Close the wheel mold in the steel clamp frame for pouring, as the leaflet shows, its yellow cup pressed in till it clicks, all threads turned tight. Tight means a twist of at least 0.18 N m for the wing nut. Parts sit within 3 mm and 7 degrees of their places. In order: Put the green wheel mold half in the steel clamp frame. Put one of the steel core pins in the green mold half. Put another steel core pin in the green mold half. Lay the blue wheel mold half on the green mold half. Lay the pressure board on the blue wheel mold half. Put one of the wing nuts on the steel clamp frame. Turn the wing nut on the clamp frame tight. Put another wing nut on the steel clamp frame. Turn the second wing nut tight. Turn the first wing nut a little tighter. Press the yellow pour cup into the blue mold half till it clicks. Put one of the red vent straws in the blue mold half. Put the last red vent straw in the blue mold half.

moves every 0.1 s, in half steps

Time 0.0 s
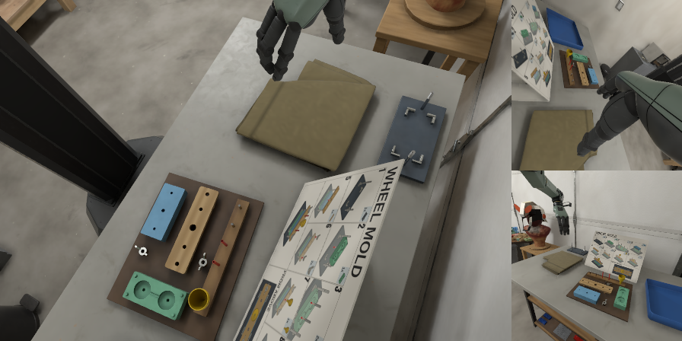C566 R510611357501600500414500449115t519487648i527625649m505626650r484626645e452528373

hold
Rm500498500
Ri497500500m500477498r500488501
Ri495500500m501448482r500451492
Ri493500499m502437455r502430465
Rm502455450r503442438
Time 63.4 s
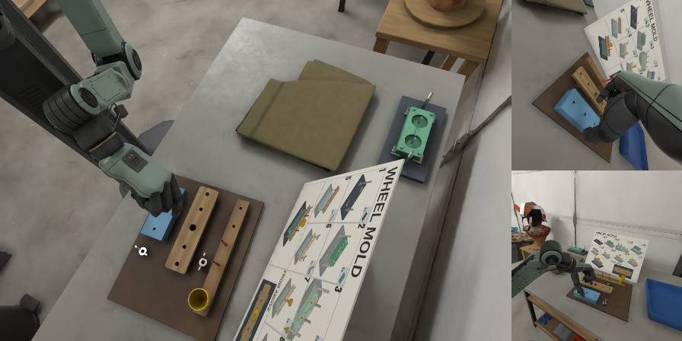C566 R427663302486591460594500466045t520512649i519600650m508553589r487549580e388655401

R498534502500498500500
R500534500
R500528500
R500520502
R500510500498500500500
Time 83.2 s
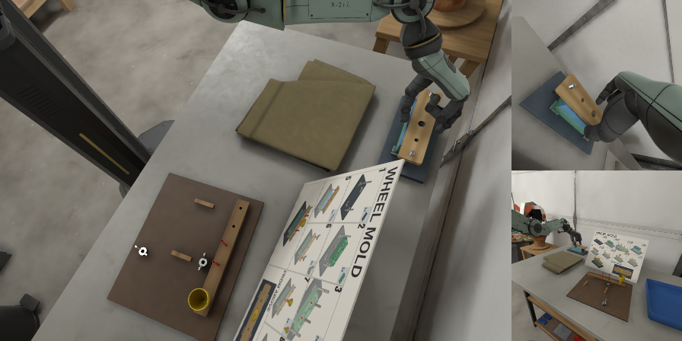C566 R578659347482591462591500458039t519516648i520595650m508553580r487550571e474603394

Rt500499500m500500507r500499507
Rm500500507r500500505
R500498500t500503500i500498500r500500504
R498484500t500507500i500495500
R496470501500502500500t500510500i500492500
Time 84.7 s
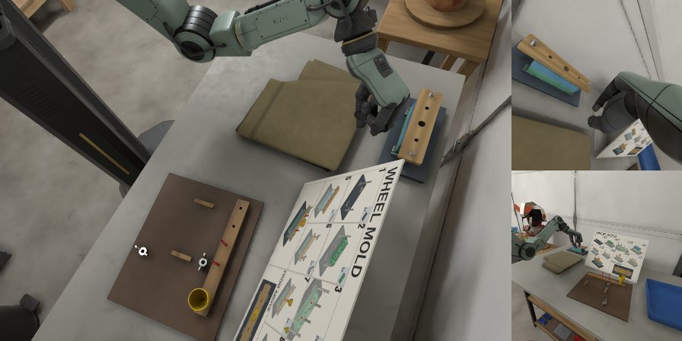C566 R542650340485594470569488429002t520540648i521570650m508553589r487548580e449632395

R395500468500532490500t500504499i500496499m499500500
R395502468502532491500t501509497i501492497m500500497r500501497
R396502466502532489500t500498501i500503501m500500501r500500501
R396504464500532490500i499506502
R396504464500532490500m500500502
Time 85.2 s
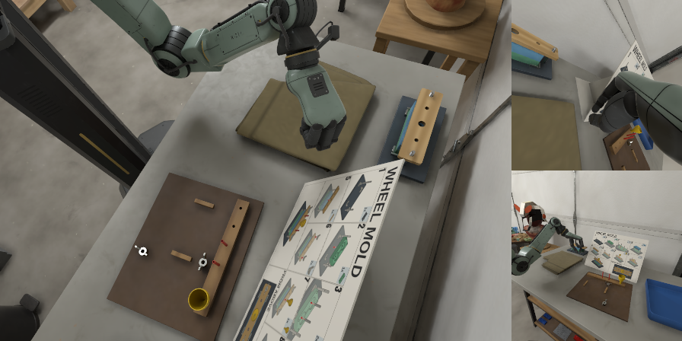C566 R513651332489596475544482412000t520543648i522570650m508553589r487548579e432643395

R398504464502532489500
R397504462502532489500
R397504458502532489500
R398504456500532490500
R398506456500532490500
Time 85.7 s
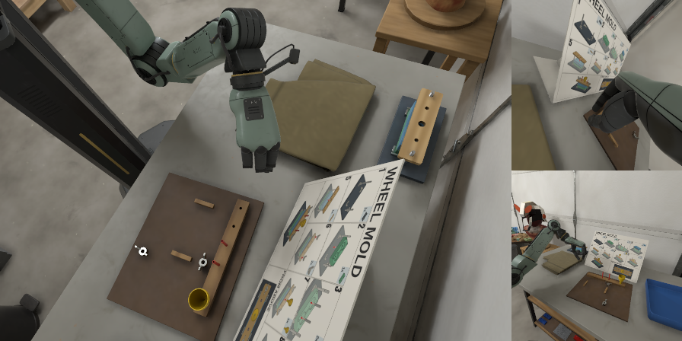C566 R485651321494598480514481403003t519540649i521571650m508553589r487548580e417649394

R400506455502532489500
R402506455502532489500
R402506453500532490500
R400506451500532490500
R401508449500532490500
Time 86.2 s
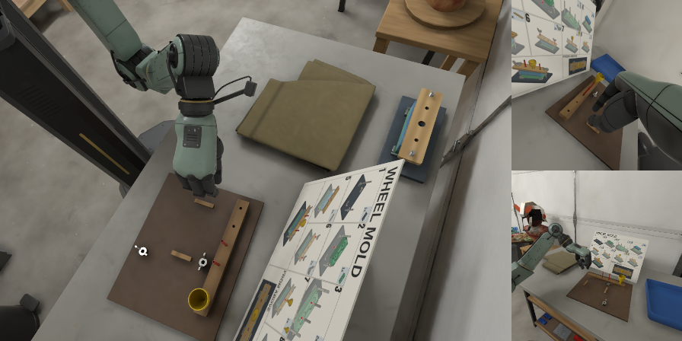C566 R458653309500598483483483403003t519540649i521571650m508553589r487548580e405652394

R403510449500532490500
R405510448500532490500
R407508446500532488500
R406510444500532488500
R408512444500530490500
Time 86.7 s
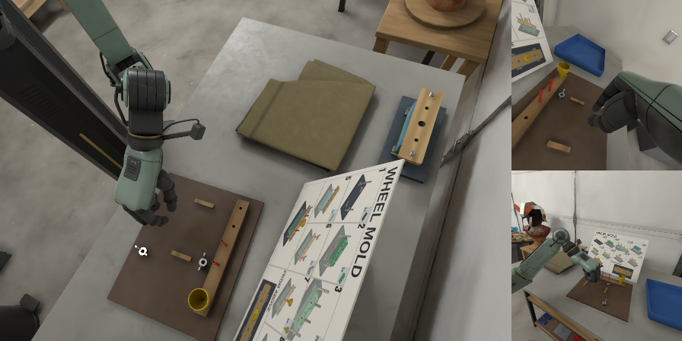C566 R432656294507598483453488413003t519540649i521571650m508553589r487548580e399653391

R413514445500530490500
R424516451501528492500
R440516460501522494500
R458516473499516496500
R474514482499510496500
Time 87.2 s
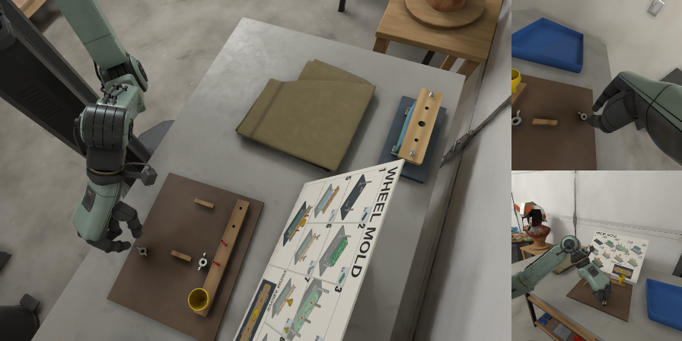C566 R414660283511598482434494425003t519540649i521571650m508553589r487548580e396652386

R488508492
hold
hold
hold
hold
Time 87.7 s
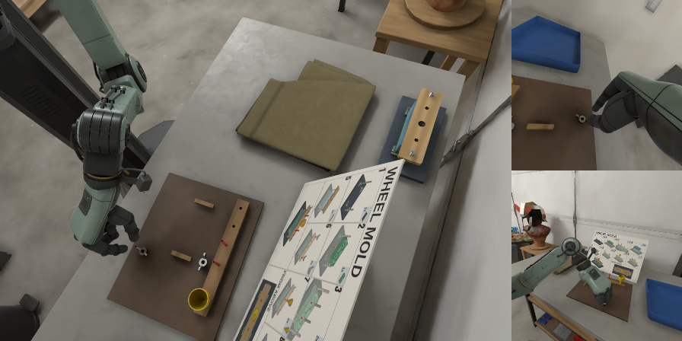C566 R412661282512598482433495426003t519540649i521571650m508553589r487548580e396652386

R500514500
R500528500498502500500
R500534500
R500534500
R500528500
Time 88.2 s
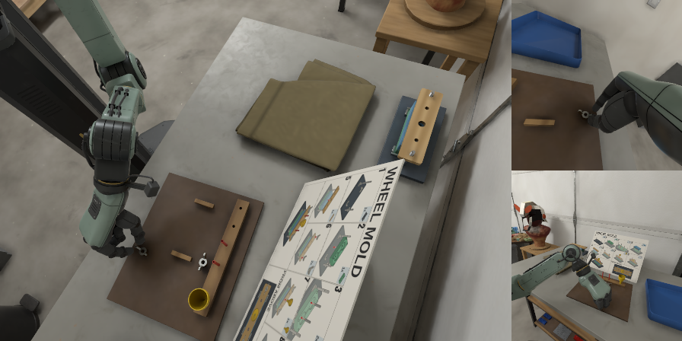C566 R412669281512598481432494427003t519540649i521571650m508553589r487548580e394653389

R498520500
R498512500
hold
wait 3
Rt500505500i500496500
Rt500506500i501495500
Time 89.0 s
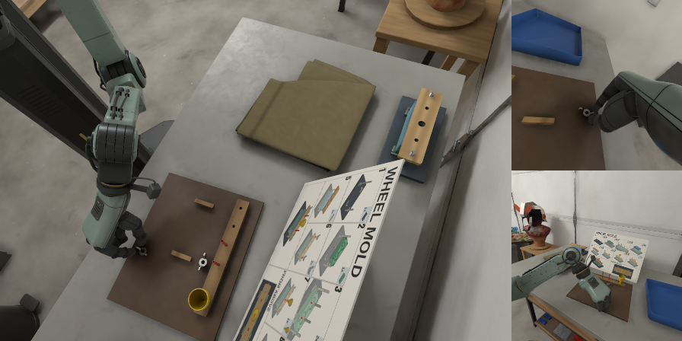C566 R412671281512597481432494427000t519543649i521569650m508553589r487548580e394653390

R502500502t500506500i501494500
Rt500506500i501494500
R502490502t500502499i500497499
R505472505500498500500t501506497i501493497m500500498r500500498
R520460519500494500500t502511495i502489495m500500496r500500496
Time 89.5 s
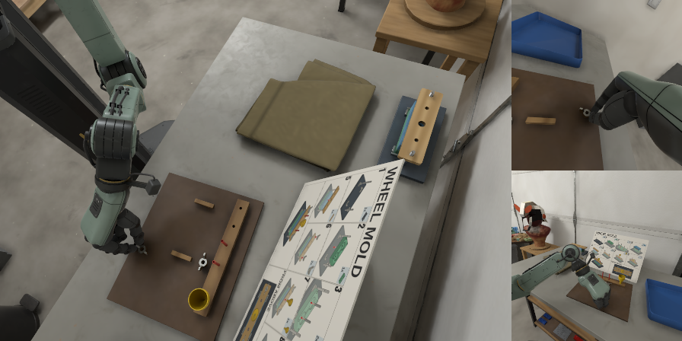C566 R413667282512597481433494426000t519547648i522565650m508553588r487548579e394653390

R544456541500490500500t501513495i502488495
R563458558500488502500i502489496m500500496r500500496
R577466565502488502500m500500496r500500497
R583474566502486500500m500500496r500500497
R587478563502486498500t502511497m500500496r500501497
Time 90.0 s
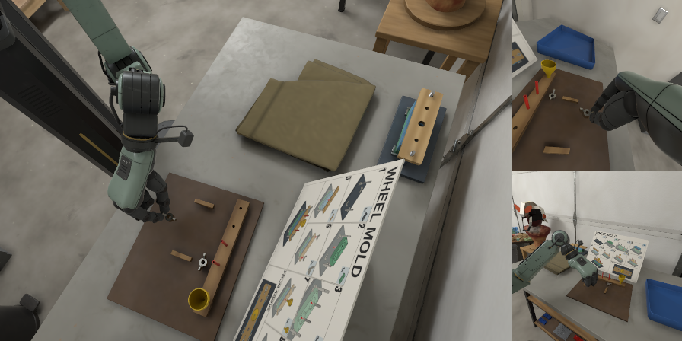C566 R433657299513597482442493419000t519548648i522565650m508553582r487549573e397653393

R588480561502486498500
R592482558502486500500m500500497r500501497
R594484556502486500500m500500497r500501497
R597488551502486500500
R598488547502486500500m500501498r500501498
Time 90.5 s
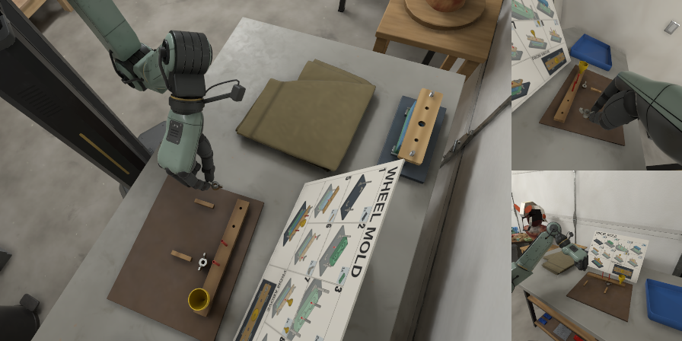C566 R458653314515598484453493412000t519548648i522565650m508553577r487550568e405652395

R602488544502484500500
R603490542502484498500
R603492538502486498500
R604492534502486498500
R607490529502486498500
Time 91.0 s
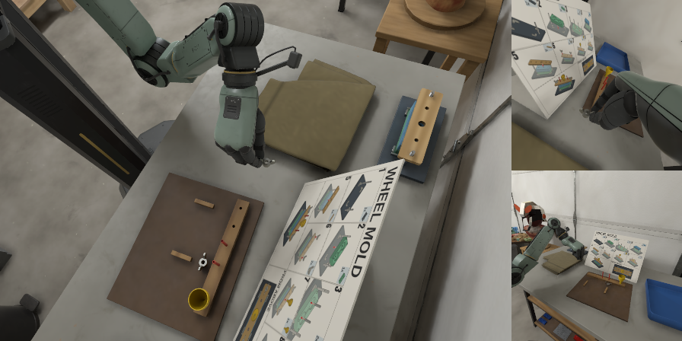C566 R487650325517598487465493407000t519548648i522565650m508554576r487551568e419648393

R608492525502486500500
R608494521502486500500
R609494517500486498500
R610494512500486498500
R610494510502486498500
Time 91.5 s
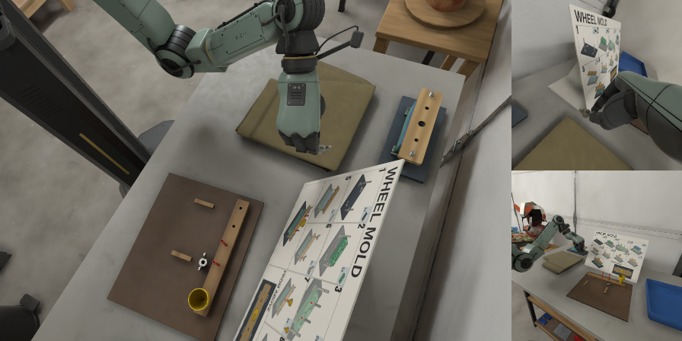C566 R517649330518598490477494403000t519548648i522565650m508554576r487551567e437639392

R611494506502484498500
R610496500500484498500
R609498496499486496500
R606498493499486496500
R602500490500488498500
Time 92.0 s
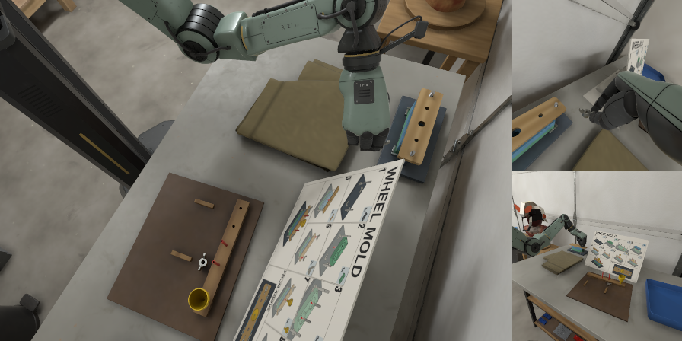C566 R547648330519598493490494401000t519548648i522565650m508554576r487551567e455625389

R592500489500488498500
R575502488499490496500
R555504490499492496500
R533508494
R516510497
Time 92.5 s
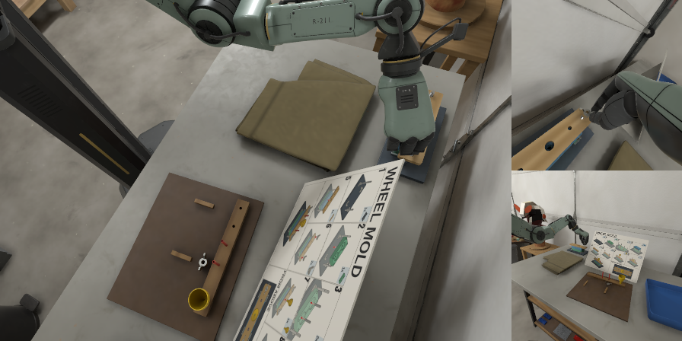C566 R563650327520598494497494400000t519548648i522565650m508554576r487551567e467611386

hold
hold
hold
hold
hold
R500504500501498496500
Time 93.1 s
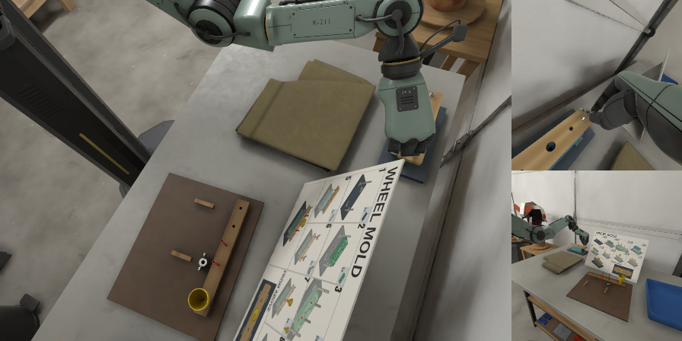C566 R564650327521598494497494400000t519548648i522565650m508554576r487551567e467611386

R498506500503498493500
R496504501503500493500
R498502500501502494500
R500504500
R500504498t503511496r500501500
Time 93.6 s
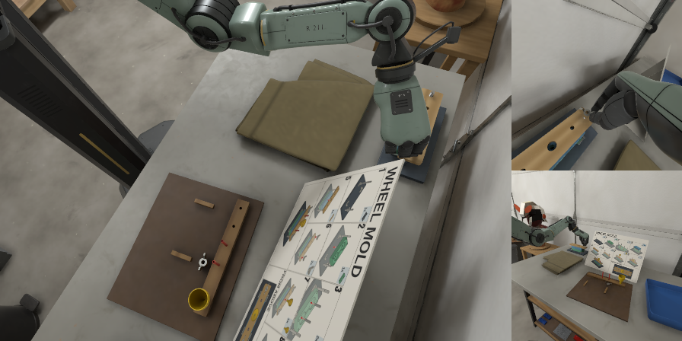C566 R563652328526597495497496400000t519548648i522565650m508554576r487551567e464614386

R500502498
R498502498
R500502498
R500502498
R500502500
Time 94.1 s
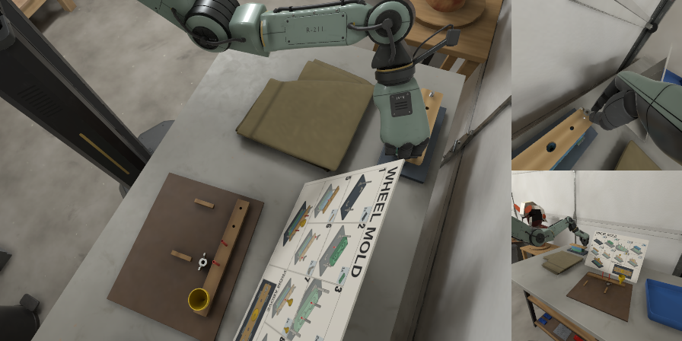C566 R563653327526597495497496400000t520548648i522565650m508554576r487552567e464614386

hold
R500502502
R498504502
R500504502
R500504500
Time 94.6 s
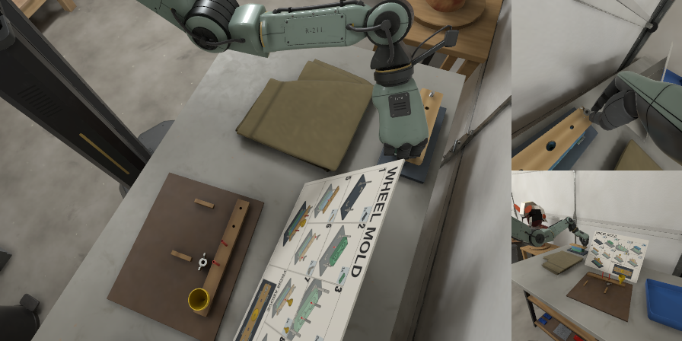C566 R563653327526597495497496400000t520548648i522565650m508554576r487552567e464614386

R502504500
R500506500
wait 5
Rt501506498i500494498
Rt499500500i500499500
Rt500499500i500501500
hold
Rt501500500i500501500
